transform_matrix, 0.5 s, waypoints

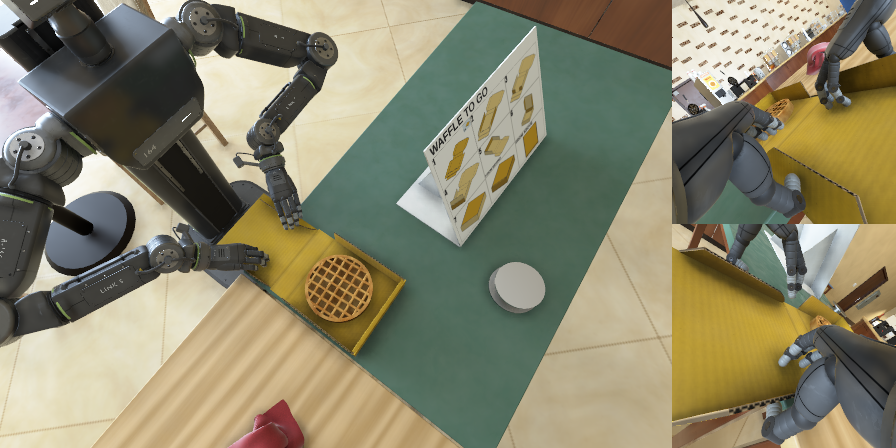R 396 -116 8, 14 12 -98, 67 72 18, 56, tips 12 9 91, 17 65 103, 3 89 105, -10 83 102, -20 66 88. L 401 27 32, 30 -32 -90, -80 43 -42, 65, tips 12 -11 91, 17 -88 105, 4 -90 106, -10 -90 102, -24 -88 86. Base. Camera 796 -167 826, -31 29 -91, 80 59 -8
right matrix: -0.732 0.667 0.138 0.396 0.681 0.723 0.120 -0.116 -0.020 0.181 -0.983 0.008; gripper: 0.056; thumb: 0.012 0.009 0.091; index: 0.017 0.065 0.103; middle: 0.003 0.089 0.105; ring: -0.010 0.083 0.102; little: -0.020 0.066 0.088
left matrix: -0.524 -0.798 0.298 0.401 -0.842 0.433 -0.322 0.027 0.128 -0.420 -0.898 0.032; gripper: 0.065; thumb: 0.012 -0.011 0.091; index: 0.017 -0.088 0.105; middle: 0.004 -0.090 0.106; ring: -0.010 -0.090 0.102; little: -0.024 -0.088 0.086
base: 0.000 0.000 0.000

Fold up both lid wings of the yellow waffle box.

right matrix: -0.734 0.668 0.123 0.396 0.679 0.727 0.103 -0.115 -0.020 0.159 -0.987 0.000; thumb: 0.013 0.010 0.091; index: 0.019 0.068 0.105
left matrix: -0.744 -0.637 0.201 0.396 -0.666 0.685 -0.295 0.060 0.050 -0.354 -0.934 0.045; gripper: 0.066; thumb: 0.013 -0.010 0.091; index: 0.018 -0.089 0.104; little: -0.023 -0.088 0.085
